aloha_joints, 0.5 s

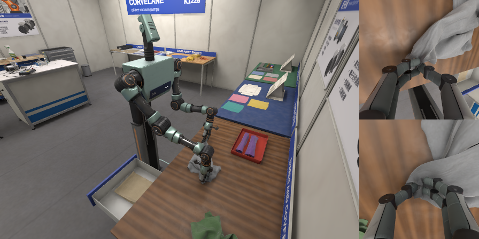R joints 34 -8 44 -6 -78 -84, 575 -160 818, 0 1 -100, 0 100 1, 9, tips 0 -11 146, 12 17 147, -12 13 147. L joints 3 -5 98 17 -100 90, 433 129 883, 0 -36 -93, -5 -93 36, 0, tips 0 6 144, 12 -6 146, -12 -5 145. Torso joints 845. Base. Camera 822 -794 1716, -47 69 -55, 83 56 -2
[0.046, -0.079, 1.703, 0.293, -1.738, 1.576, 0.00, 0.000, 0.006, 0.144, 0.012, -0.006, 0.146, -0.012, -0.005, 0.145, 0.591, -0.134, 0.768, -0.108, -1.363, -1.473, 0.07, 0.000, -0.011, 0.146, 0.012, 0.017, 0.147, -0.012, 0.013, 0.147, 0.845, 0.000, 0.000, 0.000]

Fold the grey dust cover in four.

[0.049, -0.080, 1.701, 0.293, -1.738, 1.576, 0.00, 0.000, -0.017, 0.130, 0.012, 0.012, 0.136, -0.012, 0.010, 0.137, 0.593, -0.133, 0.754, -0.098, -1.352, -1.474, 0.00, 0.000, -0.004, 0.146, 0.012, 0.009, 0.147, -0.012, 0.002, 0.147, 0.844, 0.000, 0.000, 0.000]
